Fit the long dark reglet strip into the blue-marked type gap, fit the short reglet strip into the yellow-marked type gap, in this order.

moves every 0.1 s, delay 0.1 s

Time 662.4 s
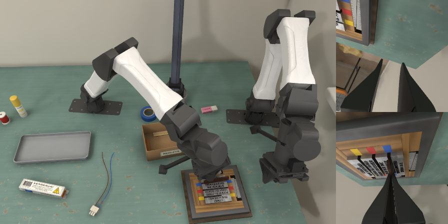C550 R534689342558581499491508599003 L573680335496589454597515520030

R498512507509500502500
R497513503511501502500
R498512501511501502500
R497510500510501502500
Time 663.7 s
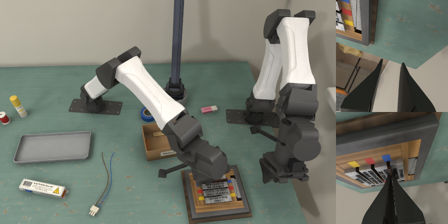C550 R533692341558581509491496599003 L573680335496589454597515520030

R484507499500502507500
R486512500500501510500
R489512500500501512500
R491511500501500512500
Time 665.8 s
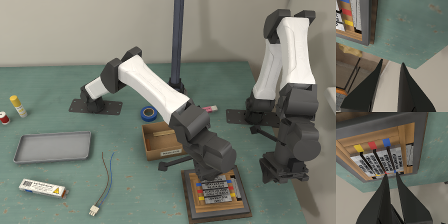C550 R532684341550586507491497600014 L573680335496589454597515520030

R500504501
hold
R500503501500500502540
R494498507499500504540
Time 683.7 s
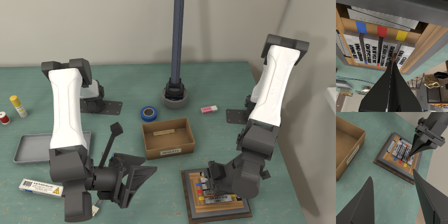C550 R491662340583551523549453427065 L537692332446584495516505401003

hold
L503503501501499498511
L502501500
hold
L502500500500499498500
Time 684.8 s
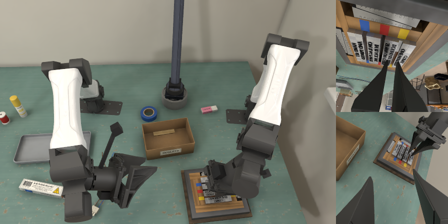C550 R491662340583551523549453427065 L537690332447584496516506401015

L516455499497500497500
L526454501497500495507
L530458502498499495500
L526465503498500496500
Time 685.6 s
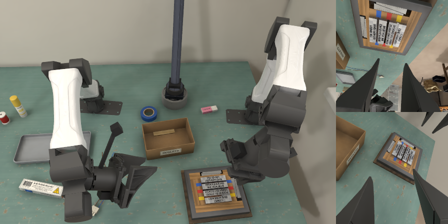C550 R491662340583551523549453427065 L548668334453588496516504401039

hold
hold
hold
hold
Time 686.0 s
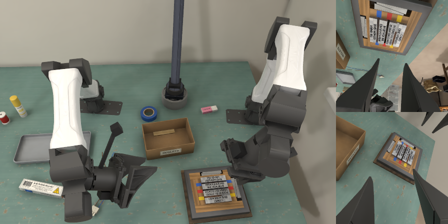C550 R491662340583551523549453427065 L548668334453588496516505401039

hold
hold
hold
hold
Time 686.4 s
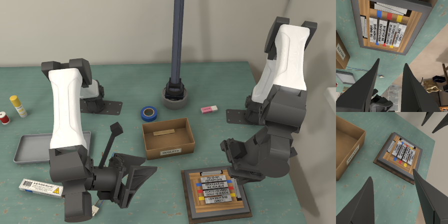C550 R491662340583551523549453427065 L548668334453588496516504401039

done
